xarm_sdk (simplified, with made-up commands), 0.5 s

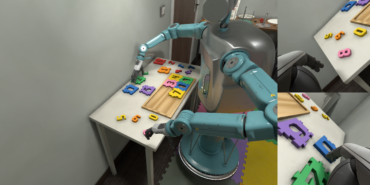R 561 -277 34, 1 3 -100, 47 88 3, 96, tips 15 -21 118, 21 114 121, 4 115 120. L 409 381 104, 0 1 -100, -88 48 0, 96, tips 15 12 123, 21 -106 124, 4 -106 125. Base. Camera 430 874 766, 10 -79 -61, -100 -7 -7
right.set_servo_cartesian([560.7, -277.4, 34.0, 178.2, -0.2, 152.0])
right.set_gripper_position(850)
right.move_thumb(15.4, -20.7, 118.2)
right.move_index(20.7, 113.8, 120.7)
right.move_middle(4.1, 115.2, 120.1)
left.set_servo_cartesian([408.7, 381.3, 104.4, 179.9, 0.3, -118.5])
left.set_gripper_position(850)
left.move_thumb(15.2, 12.0, 123.1)
left.move_index(21.2, -105.7, 124.2)
left.move_middle(4.1, -106.2, 125.3)
base.move(0.0, 0.0, 0.0)

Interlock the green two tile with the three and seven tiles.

right.set_servo_cartesian([561.4, -277.9, 14.8, 177.8, 0.2, 152.0])
right.move_thumb(15.5, -20.9, 117.8)
right.move_index(20.9, 117.9, 117.7)
right.move_middle(4.1, 115.2, 120.0)
left.set_servo_cartesian([408.7, 381.0, 104.6, 179.9, 0.3, -118.5])
base.move(-0.1, -0.1, 0.0)
